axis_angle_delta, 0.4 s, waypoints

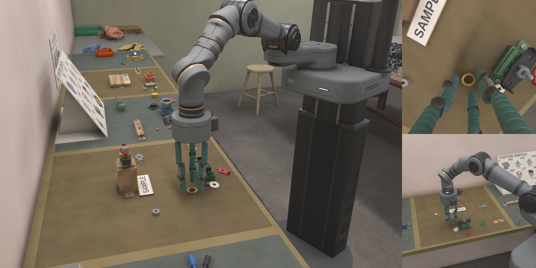R 676 69 31, 0 -1 -100, -65 -76 1, 39. Base. Camera 1226 772 562, -58 -71 -40, -77 64 0

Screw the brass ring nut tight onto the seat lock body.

position: 0.1 0.0 -1.5; rotation: 0.82 -0.55 -0.14 0.5
base: 0.0 0.0 0.0
